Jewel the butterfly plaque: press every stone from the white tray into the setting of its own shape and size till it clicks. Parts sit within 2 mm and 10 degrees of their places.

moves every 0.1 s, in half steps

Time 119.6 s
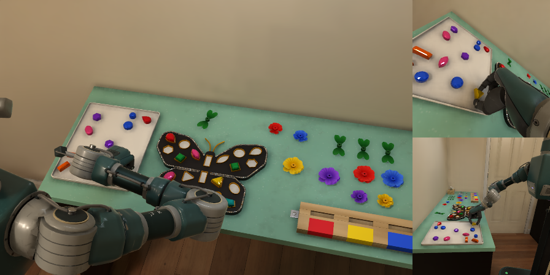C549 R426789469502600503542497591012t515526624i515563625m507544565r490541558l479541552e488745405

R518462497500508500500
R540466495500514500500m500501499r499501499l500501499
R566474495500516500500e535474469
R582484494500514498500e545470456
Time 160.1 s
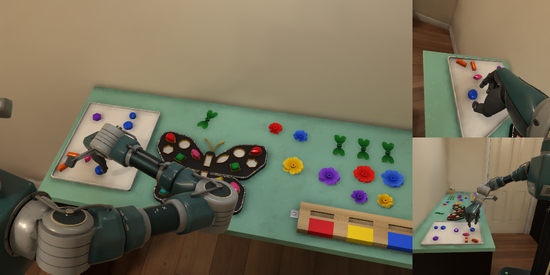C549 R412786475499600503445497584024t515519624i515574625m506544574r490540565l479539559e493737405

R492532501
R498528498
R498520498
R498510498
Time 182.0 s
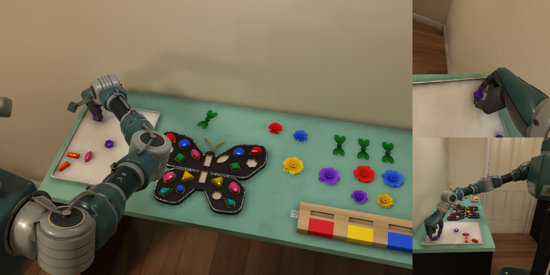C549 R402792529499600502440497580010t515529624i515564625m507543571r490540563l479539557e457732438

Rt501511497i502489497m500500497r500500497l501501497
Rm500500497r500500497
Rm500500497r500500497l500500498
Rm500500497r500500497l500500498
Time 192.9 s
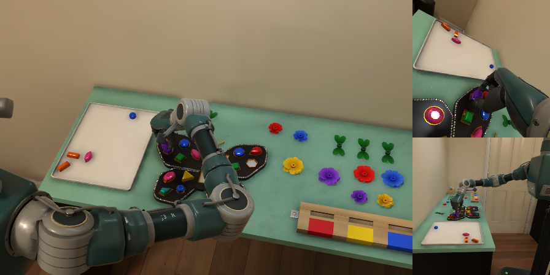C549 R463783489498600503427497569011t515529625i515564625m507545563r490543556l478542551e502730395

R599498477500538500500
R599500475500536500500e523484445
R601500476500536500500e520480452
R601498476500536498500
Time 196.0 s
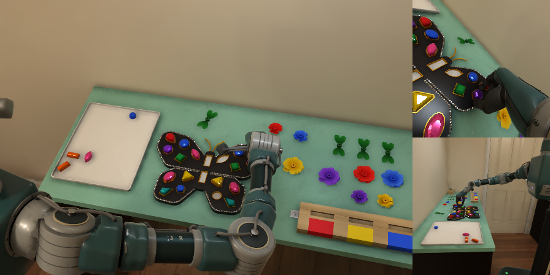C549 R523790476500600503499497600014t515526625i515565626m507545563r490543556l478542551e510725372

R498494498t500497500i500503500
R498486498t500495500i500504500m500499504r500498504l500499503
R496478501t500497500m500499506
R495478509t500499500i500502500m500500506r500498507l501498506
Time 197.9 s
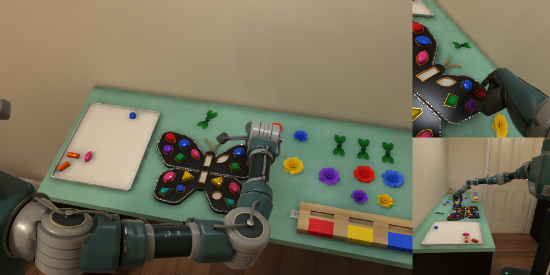C549 R523786483500600503500497600019t516522624i515570626m506543574r490540566l478539559e508725379

R494492499502498500500
R475482508502492500500
R451478521502486500500t500501500e500492512
R426482531502484500500t500499500
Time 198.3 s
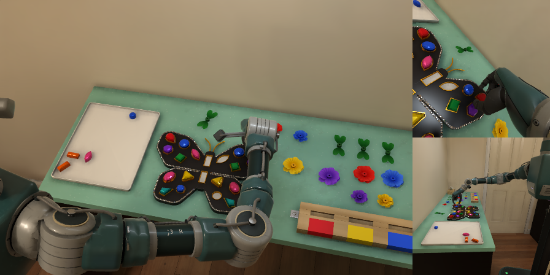C549 R519784485500600503494497600017t515525624i515570626m506543574r490540566l478539559e509725379

R412488542502484500500
R402496545500484500500
R401498548500484500500
R399498548500484500500
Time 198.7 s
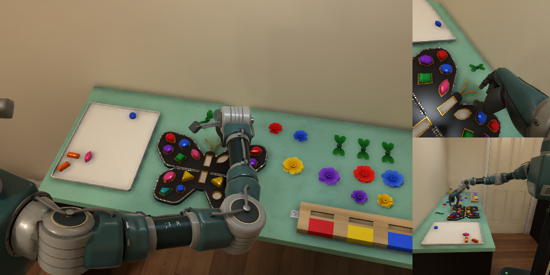C549 R502783493499600503484497599018t515524624i515570626m506543574r490540566l478539559e506726388

R399498548500484498500e477504557
R399498548500486498500
R399498550500486500500
R399500548500484500500
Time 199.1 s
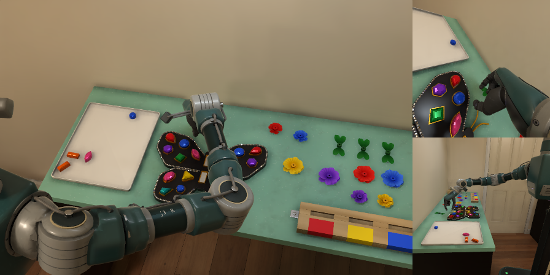C549 R478783505500600503471497596018t515524624i515570626m506543574r490540566l478539559e500728401

R399500548500484500500
R399498548502484500500
R399498548502484500500e451500567
R399498548500484500500
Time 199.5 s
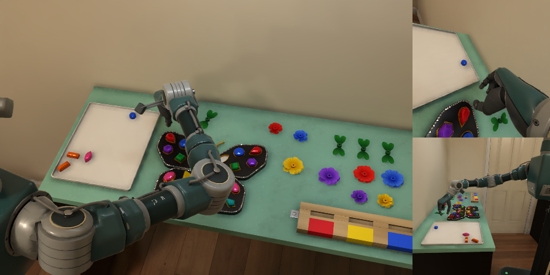C549 R456783516499600503460497592018t515524624i515570626m506543574r490540566l478539559e491729415

R401498548500484500500
R404504545500486500500
R414506541502486500500
R434512530502486500500
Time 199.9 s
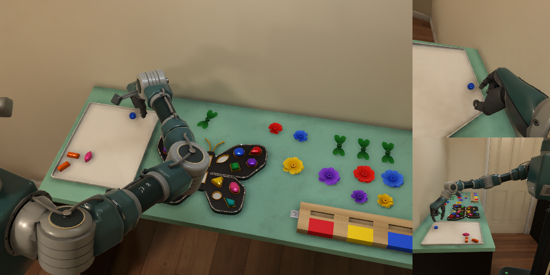C549 R438784525499600502451498587018t515524624i515570626m506543574r490540566l478539559e477730427

R457520520502488500500
R479528510
R492532501
R498528498500500500500
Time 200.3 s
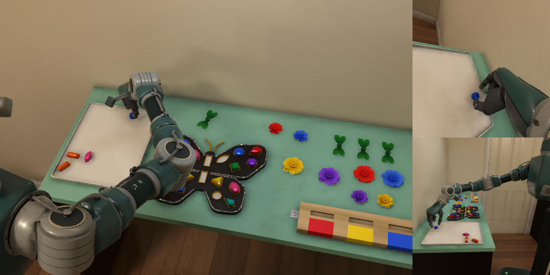C549 R431789529499600503445497584018t515524624i515570626m506543574r490540566l478539559e470732431

R500520498
R498508498
hold
hold
Rt501502500i500497500
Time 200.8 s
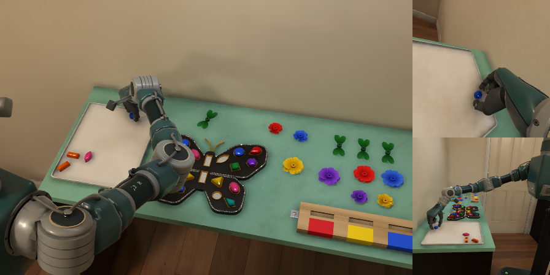C549 R431792529499600503445497584018t515524624i515570626m506543574r490540566l478539559e470733431

Rt501505500i500494500
hold
Rt500504500i500494500
Rt500504500i500494500
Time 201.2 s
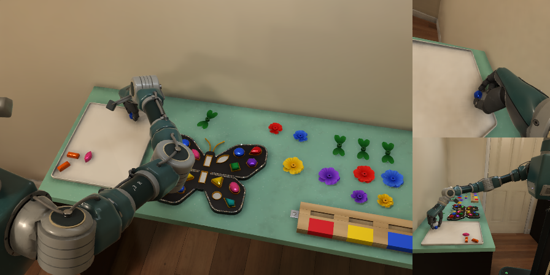C549 R431792529499600502445497584010t515528624i515564626m506543574r490540566l478539559e470733431

Rt500504500i501494500
Rt500502500i500497499
Rt500506498i501493497m500500498r500500499l501500499
Rt501510497i502489496m500500497r500500497l501500497
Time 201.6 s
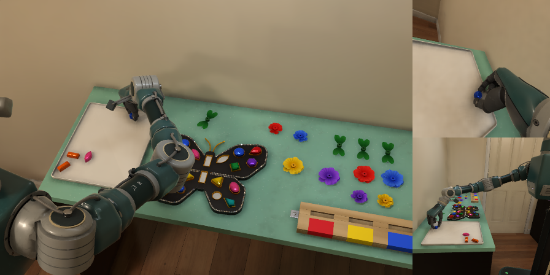C549 R431792529499600502445497584009t515528625i515562626m506543574r490540566l478539559e470733431

Rt501512496m500500497
Rt501513497m500500497r500500497l501500497
Rt501512497i501489497m500500497r500500497
Rt501511497m500500497r500500497l501501498
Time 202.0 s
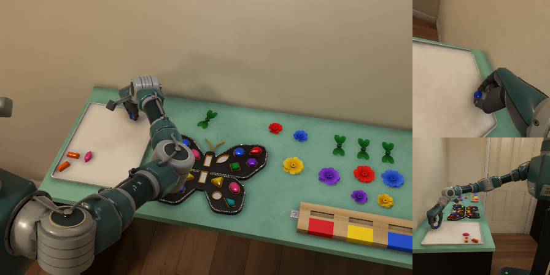C549 R431792529499600502445497584008t515529624i516561625m507544570r490540562l479539556e470733431

Rm500500497r500500497l500500498
hold
R498496498m500500497r500501497l500500498
R498482498
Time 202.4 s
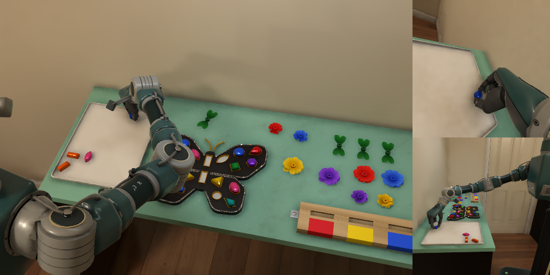C549 R431792529499600502445497584008t515529624i515561626m507544567r490540559l479539553e470733431

R501466496m500500497l500501499e513480504
R513460480
R530464460m500501498r499501499l500501499
R546474439
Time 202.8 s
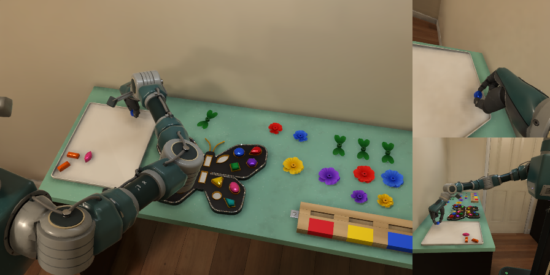C549 R434785525499600503445497584008t515529624i515561626m507544564r490541557l479540552e477730427

R558482425
R564494416r500501499l500501499
R566500413e567498421
R566500413
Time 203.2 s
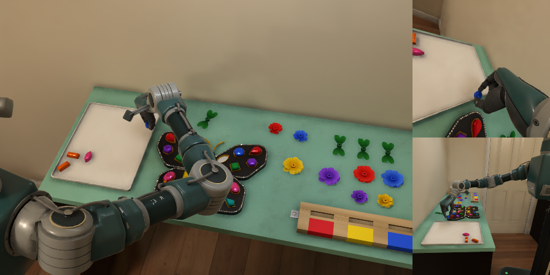C549 R448783508499600503446497584008t515529624i515561626m507545563r490542556l478541551e493730411

R566500413
R568500413
R568500415
R568502413
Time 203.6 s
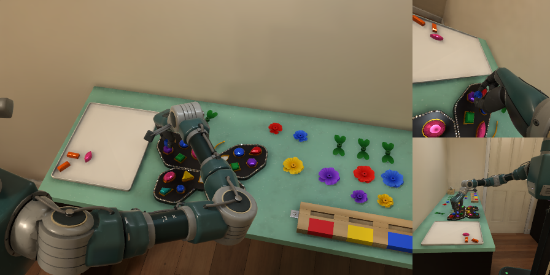C549 R463783489499600503445497584008t515529624i515561626m507545563r490542556l478542551e504729391

R568500415
R568500415e527474410
R566500415e523468411
R566500413
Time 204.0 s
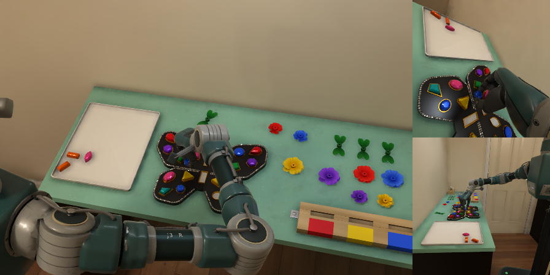C549 R478783471499600503445497584008t515529624i515561626m507545563r490542556l478542551e510724371

R566500413
R563502420
R556506427
R543510446
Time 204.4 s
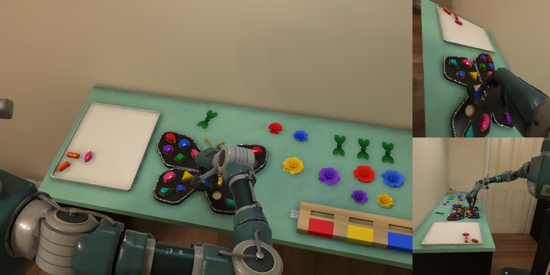C549 R491783456499600503445497584008t515529624i515561626m507545563r490542556l478542551e511718354

R528514465
R513516481
R501516494
R498512498
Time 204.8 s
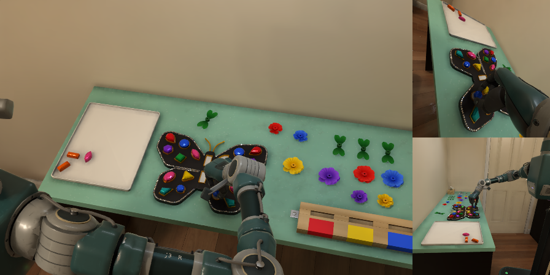C549 R497786449499600503445497584008t515529624i515561626m507545563r490542556l478542551e511717350

R496508501
hold
hold
hold
R498502500
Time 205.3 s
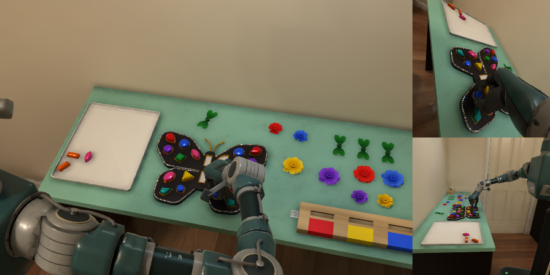C549 R496788449499600503445497584008t515529624i515561626m507545563r490542556l478542551e511718351

R498506500500498498500
R496508501
R498508498
R498506498
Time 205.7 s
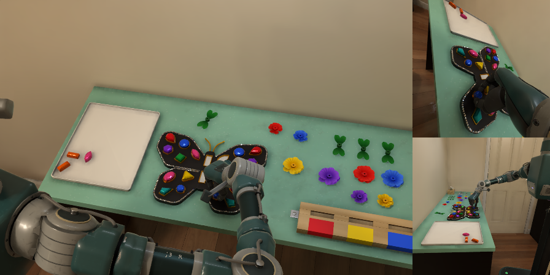C549 R496789449499600502444498583008t515529624i515561626m507545563r490542556l478542551e511719351

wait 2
R498502498t501506499i501495499
R498500498t500501500i500499500
Rt500499500i500501500
Rt500498500i500501500
R498500498t500498500i500502500
R498496498t500497500i499503500
R498486498t500495500i499507499m500500503r500500503l500499503
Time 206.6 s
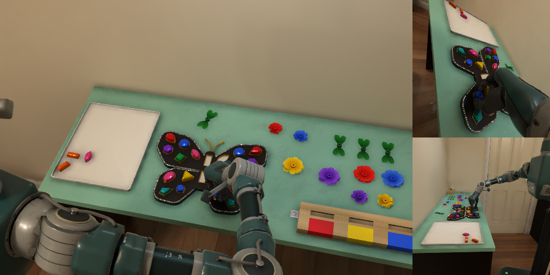C549 R496789449499600502444498583013t515526624i515564626m507545563r490542556l478542551e511719351

R496478501t500497500i500505499m500500505r500499504
R493476507t500501500i500503500m500497506r500497505l501498506
R489480516t500502500m499499506r500499505l500499504
R484490523m499501504r500500504l500500503
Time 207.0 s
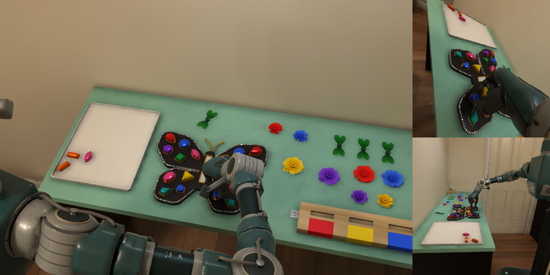C549 R496785451499600502445498583016t515525624i515569626m507542570r490540562l478539556e511718352

R484498523m500501504r500501503l500500502
R488506514r500500502
R494512503m500500502r500500502l501500501
R498516498l501500501
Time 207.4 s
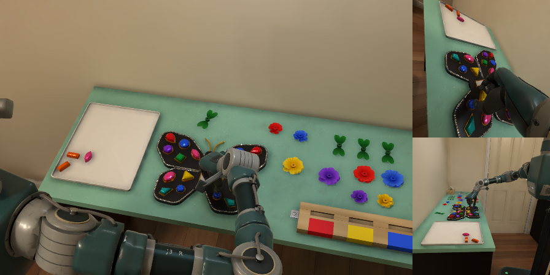C549 R494786454499600502444498583016t515525624i515570626m506543573r490540565l478539558e511720355

R498520498
R498524498
R498524498t499499501
hold
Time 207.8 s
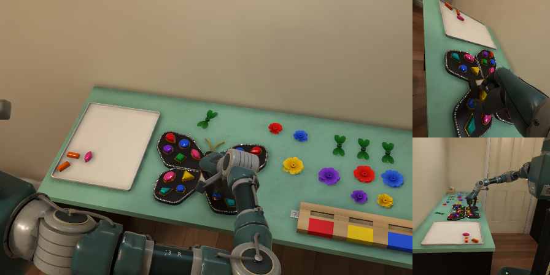C549 R494786454500600502445498583016t516526624i515570626m506544574r490540566l479539559e511720356

hold
R495506497t499503501i500495500
R491490497t499500500i500497499
R474482504502498502500t500504499i501494499r500500499e502490500
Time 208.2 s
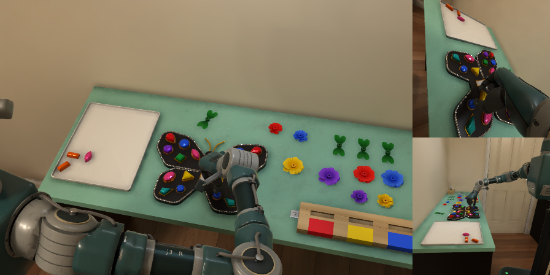C549 R493785454499600501444498583013t515527624i515566625m506544574r490540566l479539559e511720355

R449476511502496502500t501509498i501490498m500500497r500500497l500500498
R424482515t501512497i501488497
R406490518500496500500t500498501i500502501m500500501r500500501l500500501
R398496522500496500500t499494502i499507502
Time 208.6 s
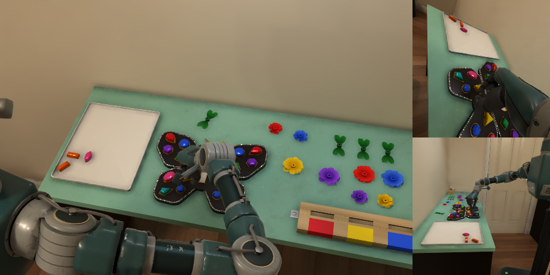C549 R476782458499600502442498581003t516533623i516560624m506543573r490540565l479539558e511720359

R395500524500496500500
R393500525500496500500m500500501
R390498523502496500500e490524559
R392498523502496500500
